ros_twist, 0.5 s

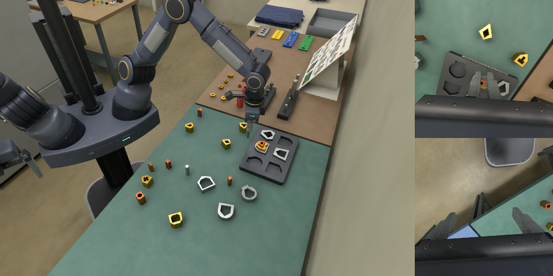R 353 -272 240, 0 0 -100, 0 100 0, 110. L 449 460 127, -1 0 -100, -74 67 0, 11. Base. Camera 950 -57 807, -58 38 -72, 55 83 -1

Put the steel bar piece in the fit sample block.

right_twist: {linear: {x: 0.000, y: 0.001, z: 0.000}, angular: {x: 0.00, y: 0.00, z: 0.00}}
right_gripper: {position: 0.110}
left_twist: {linear: {x: 0.070, y: 0.071, z: -0.025}, angular: {x: 0.00, y: 0.00, z: -0.53}}
left_gripper: {position: 0.000}
cmd_vel: {linear: {x: 0.000, y: 0.000}, angular: {z: 0.000}}
